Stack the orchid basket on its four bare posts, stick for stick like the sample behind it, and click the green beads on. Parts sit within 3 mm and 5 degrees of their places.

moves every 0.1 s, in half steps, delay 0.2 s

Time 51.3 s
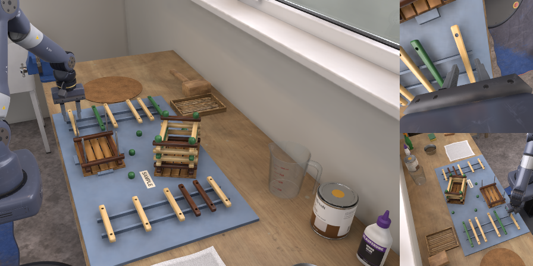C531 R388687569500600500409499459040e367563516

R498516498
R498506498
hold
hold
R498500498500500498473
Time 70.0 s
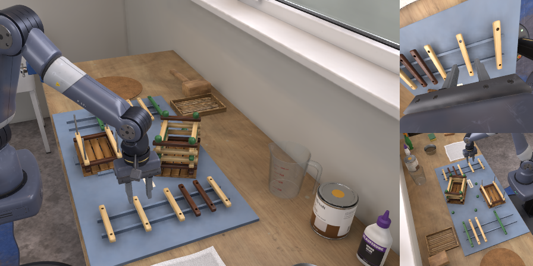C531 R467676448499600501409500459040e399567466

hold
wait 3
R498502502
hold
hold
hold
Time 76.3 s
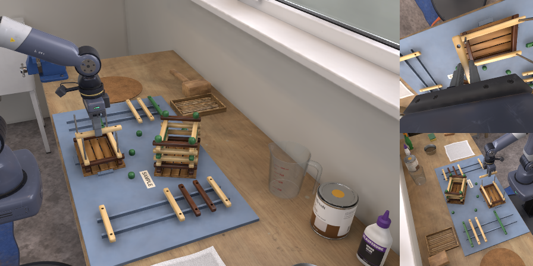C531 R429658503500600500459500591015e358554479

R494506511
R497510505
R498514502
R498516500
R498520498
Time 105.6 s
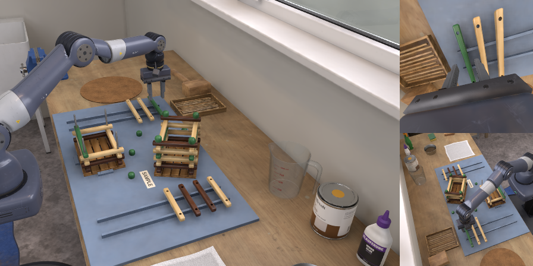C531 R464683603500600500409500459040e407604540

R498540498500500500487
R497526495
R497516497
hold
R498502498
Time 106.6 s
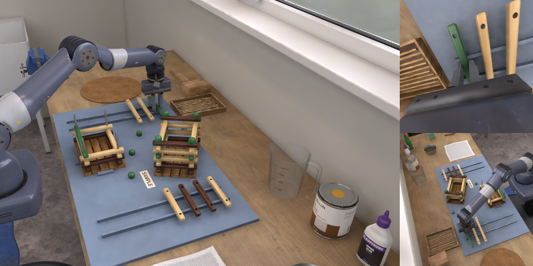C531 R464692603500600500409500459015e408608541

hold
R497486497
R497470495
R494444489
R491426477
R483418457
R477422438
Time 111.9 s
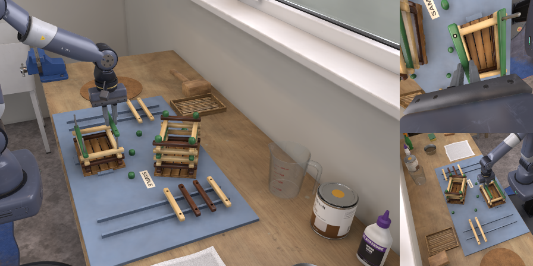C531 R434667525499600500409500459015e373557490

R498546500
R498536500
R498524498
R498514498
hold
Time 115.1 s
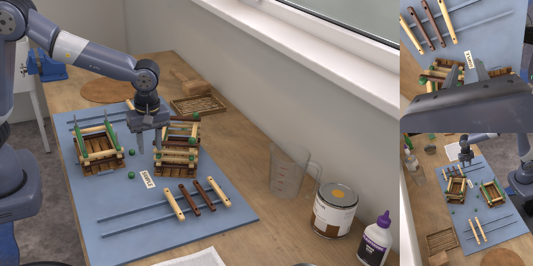C531 R476660473500600501409500459040e396564477

R549544435
R541548445
R528548463
R517542479
R506532489
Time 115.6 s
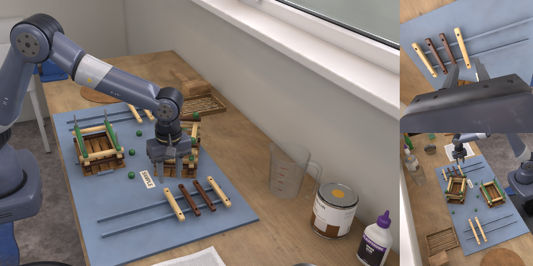C531 R488672459500600501409500459040e411574470

R501522496
R498510500
hold
hold
hold
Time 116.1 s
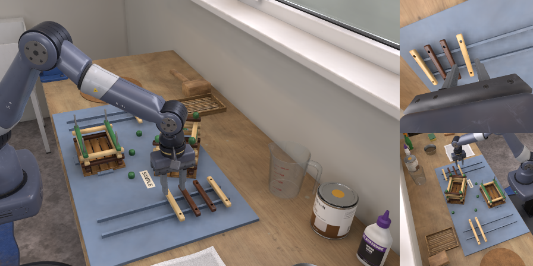C531 R488676458500600500409500459040e413576469

hold
hold
hold
R498502502
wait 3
R498510500
R498524500
R498542500
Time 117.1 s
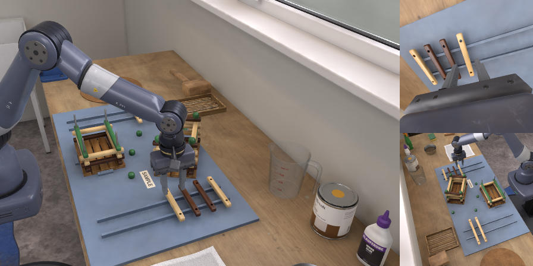C531 R488677458500600500409500459040e413576469

R498552498
R498550498
R498540500500500500487
R498526500
R498516500
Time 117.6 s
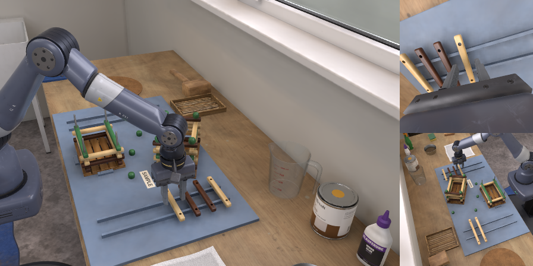C531 R489688458500600500409500459039e418581469

hold
hold
R498500500500500500473
hold
hold
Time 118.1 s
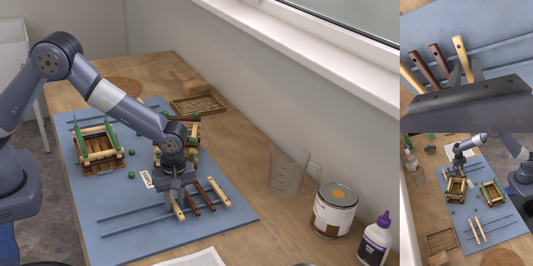C531 R489691458500600500409500459018e419582468

hold
hold
hold
R496486499
R496470501500504500500
R496450501500514500500
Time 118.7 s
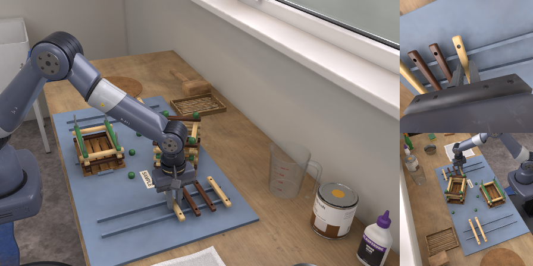C531 R488689458500600500409500459015e419581469

R491438504500524500500
R484430509500530500500
R477434513500534500500
R471438520500538500500
R464442525500538500500
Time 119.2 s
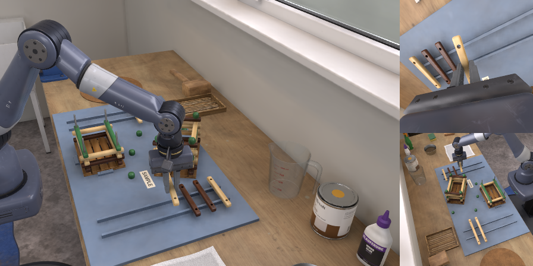C531 R486674460500600500402500481015e410574470

R457450528502536500500
R452456531502536500500
R450464534500536500500
R447470536500536500500
R442476539502536500500
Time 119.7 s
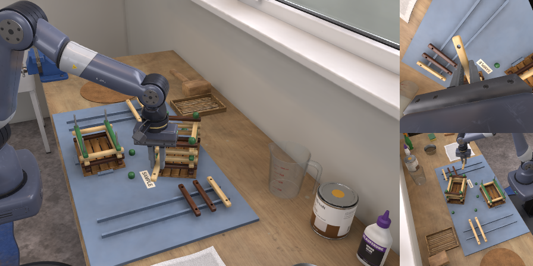C531 R475660468500600500401500516015e396564475

R440484538502536500500
R440492540500536502500
R440498540500536502500
R440500542502536500500
R440500542502536500500
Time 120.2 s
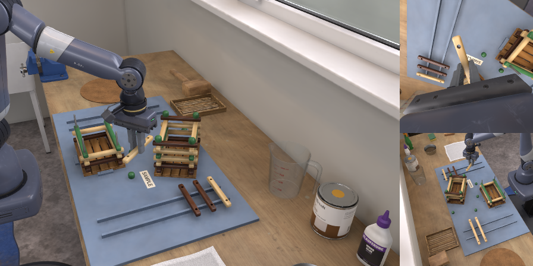C531 R459656479500600500413500548015e382558479

R440502540500536500500
R440502540500538500500
R440502540502536500500
R440502540502536500500
R442502539502534500500
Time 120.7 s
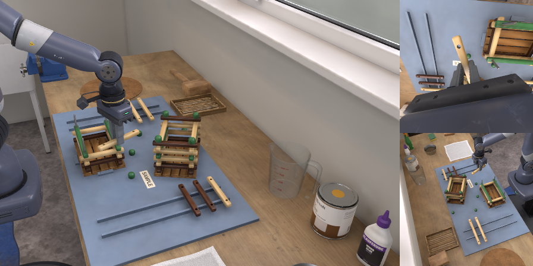C531 R444657491500600500434500575015e369555480

R450502534502530500500
R459504528502526500500
R464504523500520500500
R472504516500512500500
R481504510500506500500
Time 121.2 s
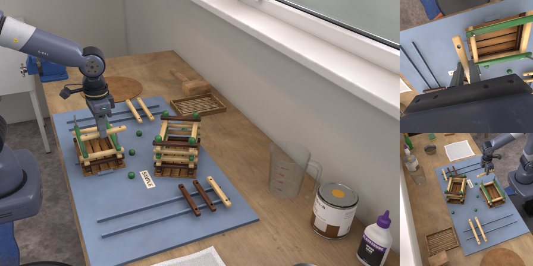C531 R431657500501600500456500590015e359554480

R489502504502504502500
R496500501
R498500500500500500500
hold
R498502498
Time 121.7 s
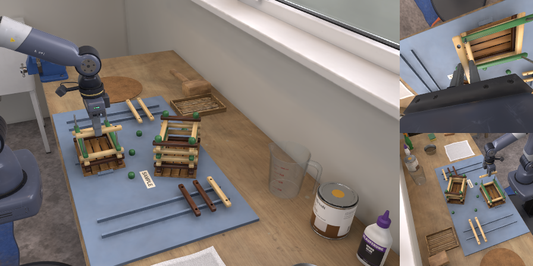C531 R429657502500600500459500591015e358554479

hold
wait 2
R497500505
R493502513
R493504513
R494508509
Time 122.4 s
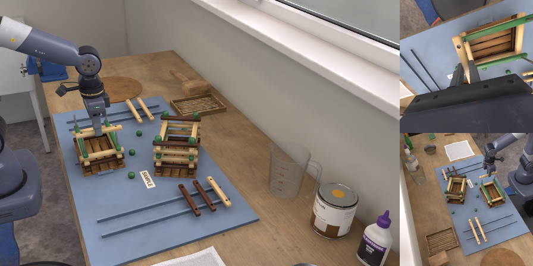C531 R428658503500600500459500591015e358554480

R497510505
R498512502
R498516500
R498520498
R498530498
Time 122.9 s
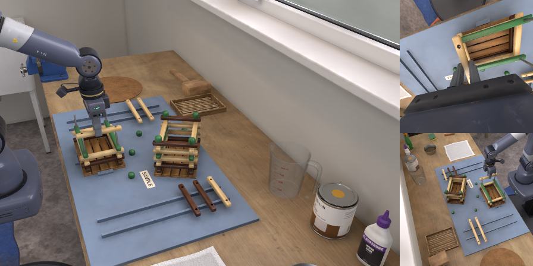C531 R428660505500600500459500591015e360554480

R498542498
R498546500
R498542500
R498532498
R498520498
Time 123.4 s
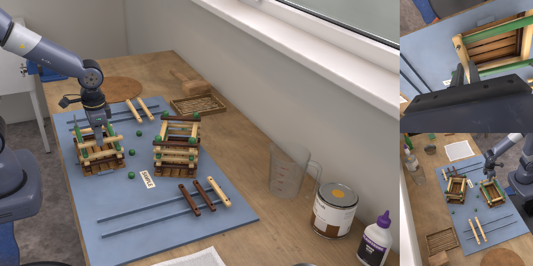C531 R428672505500600500459500591015e367555483

hold
R498502500
hold
hold
R498502498500500500512
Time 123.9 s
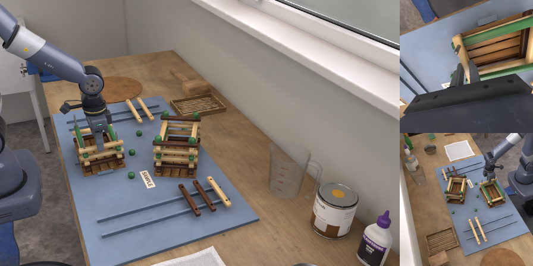C531 R428673505500600500459500591015e369555484

hold
hold
hold
hold
hold
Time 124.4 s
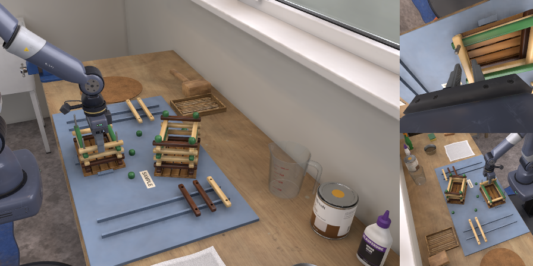C531 R428673505500600500459500591027e369555484

R498486500500498498507
R500470498500496498513
R511452494500486500500
R527442489500474500500
R547446482500466500500
R563460475500464500500
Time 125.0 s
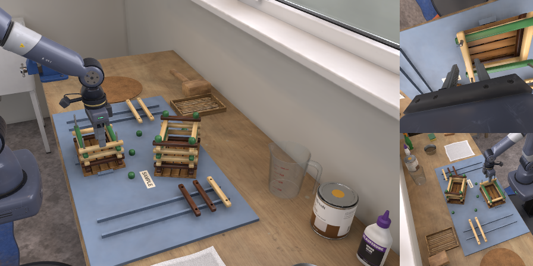C531 R431664504500600500450500586040e364554482

R575480473500464500500
R580492472500464500500
R580500470498464500500
R580502470498464500500
R582504471500464498500
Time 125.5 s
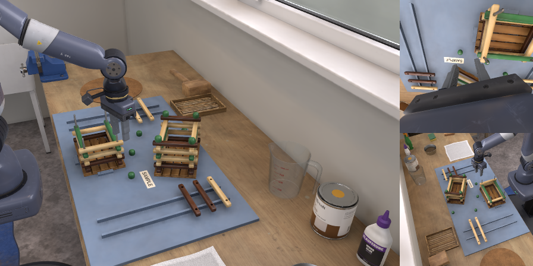C531 R451658497500600500423499564040e377557483

R582506471500464498500
R582506471498462498500
R578508472498464500500
R578508472500464500500
R582510471500464498500
